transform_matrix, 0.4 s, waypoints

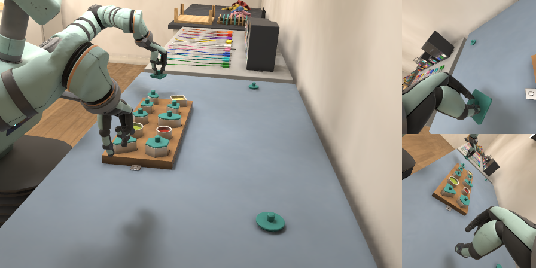R 505 -318 140, 0 0 -100, 34 94 0, 16, tips 12 19 104, 13 60 105, 6 36 62. L 448 366 95, -1 0 -100, -67 -74 0, 3, tips 13 -28 105, 13 -51 105, 5 -37 58. Base. Camera 702 -926 463, -6 90 -42, 99 9 5
right matrix: -0.940 0.341 -0.003 0.505 0.341 0.940 0.001 -0.318 0.003 0.000 -1.000 0.140; gripper: 0.016; thumb: 0.012 0.019 0.104; index: 0.013 0.060 0.105; middle: 0.006 0.036 0.062
left matrix: 0.742 -0.670 -0.009 0.448 -0.670 -0.742 0.004 0.366 -0.009 0.003 -1.000 0.095; gripper: 0.003; thumb: 0.013 -0.028 0.105; index: 0.013 -0.051 0.105; middle: 0.005 -0.037 0.058
base: 0.000 0.000 0.000

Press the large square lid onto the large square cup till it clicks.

right matrix: -0.940 0.341 -0.003 0.505 0.341 0.940 0.002 -0.318 0.003 0.001 -1.000 0.141; gripper: 0.017; thumb: 0.012 0.019 0.105
left matrix: 0.377 -0.926 -0.001 0.501 -0.926 -0.377 -0.005 0.291 0.004 0.003 -1.000 0.094; gripper: 0.000; thumb: 0.013 -0.033 0.103; index: 0.014 -0.046 0.104
